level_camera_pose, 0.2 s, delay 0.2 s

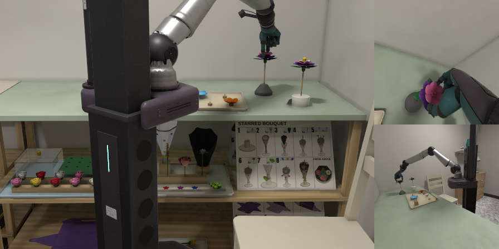R 345 277 1837, 1 100 1, 44 -1 90, 34, tips 15 13 124, 15 80 126, 6 43 72, -9 41 64, -21 39 58. Base. Camera 1243, 0 31 95, 100 -1 0
R586569709501600501544499590034t500500500i500500500m500500500r500500500l500500500 B500500500

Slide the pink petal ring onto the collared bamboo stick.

Rt500499500i500501500m500500501l501500500
